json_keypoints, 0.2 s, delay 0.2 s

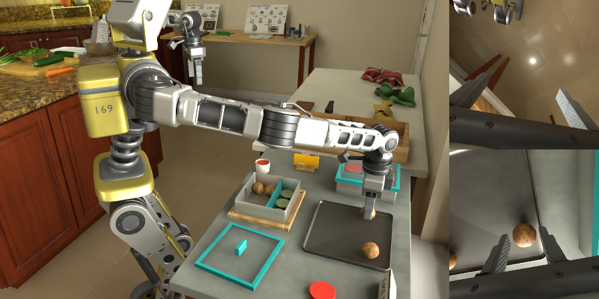R 559 -407 34, 0 0 -100, 67 74 0, 47. L 274 296 250, 0 0 -100, 0 100 0, 110. Base. Camera -46 -1061 637, 27 85 -45, 95 -32 -4
{"right": {"points": [559.6, -407.5, 154.1, 536.6, -431.9, 34.1, 581.8, -382.4, 34.1]}, "left": {"points": [273.8, 295.8, 369.7, 273.8, 360.8, 249.7, 273.8, 230.8, 249.7]}, "base": [0.0, 0.0, 0.000]}

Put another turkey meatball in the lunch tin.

{"right": {"points": [558.7, -406.9, 145.6, 541.0, -427.0, 25.6, 577.4, -387.1, 25.6]}, "left": {"points": [273.7, 295.9, 369.7, 273.8, 360.9, 249.8, 273.8, 230.9, 249.7]}, "base": [-0.3, -0.1, 0.000]}
